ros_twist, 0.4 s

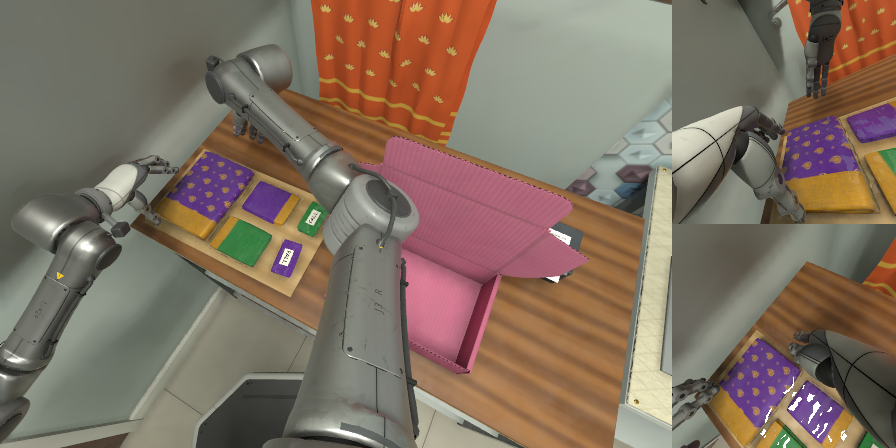R 714 9 148, -51 57 -64, 77 -2 -63, 38, tips 30 104 101, 28 151 109, 5 166 110, -19 156 105. L 615 154 116, 25 -14 -96, -95 13 -27, 104, tips 9 10 133, 25 -112 135, 6 -113 135, -11 -113 131. Base. Camera 237 -262 729, 44 4 -90, 1 -100 -4

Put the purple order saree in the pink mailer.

right_twist: {linear: {x: 0.010, y: 0.123, z: -0.007}, angular: {x: 0.39, y: 0.38, z: 0.12}}
right_gripper: {position: 0.038}
right_thumb: {thumb_x: 0.000, thumb_y: 0.000, thumb_z: 0.000}
right_index: {index_x: 0.000, index_y: 0.000, index_z: 0.000}
right_middle: {middle_x: 0.000, middle_y: 0.000, middle_z: 0.000}
right_ring: {ring_x: 0.000, ring_y: 0.000, ring_z: 0.000}
left_twist: {linear: {x: 0.014, y: 0.003, z: -0.068}, angular: {x: 0.00, y: 0.00, z: 0.00}}
left_gripper: {position: 0.104}
left_thumb: {thumb_x: 0.000, thumb_y: 0.000, thumb_z: 0.000}
left_index: {index_x: 0.000, index_y: 0.000, index_z: 0.000}
left_middle: {middle_x: 0.000, middle_y: 0.000, middle_z: 0.000}
left_ring: {ring_x: 0.000, ring_y: 0.000, ring_z: 0.000}
cmd_vel: {linear: {x: 0.000, y: 0.000}, angular: {z: 0.000}}
